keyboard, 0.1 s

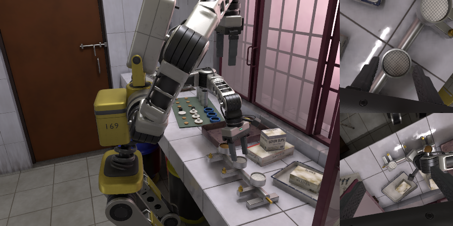R 162 182 832, 0 100 0, -12 0 99, 110. L 247 579 908, 16 97 -19, -76 0 -65, 57. Base. Camera 1506, -1 40 92, 100 4 0

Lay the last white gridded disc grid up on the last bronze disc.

L> a5 r2 w17
